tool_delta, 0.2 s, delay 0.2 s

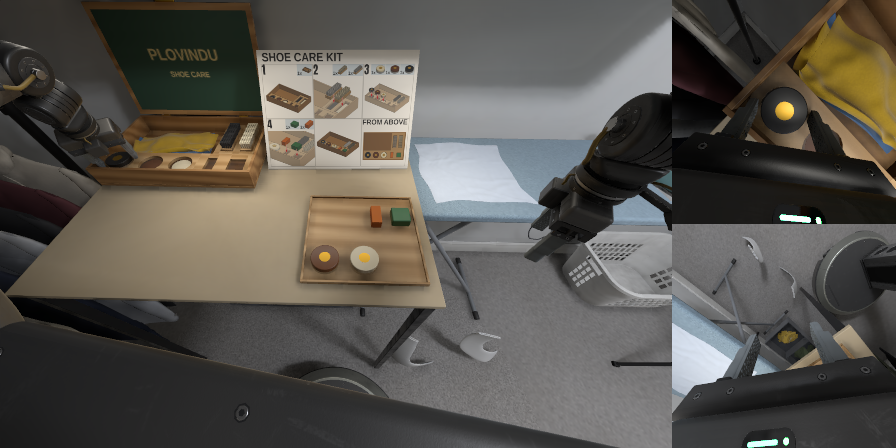R 362 358 247, 0 100 0, -56 0 -83, 70. L -609 418 559, -21 91 35, 86 0 52, 70. Base. Head 10 52. Camera 1379, 0 79 62, 100 0 0

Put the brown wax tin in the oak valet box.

R500500500 L503504477500500503505 B500500500
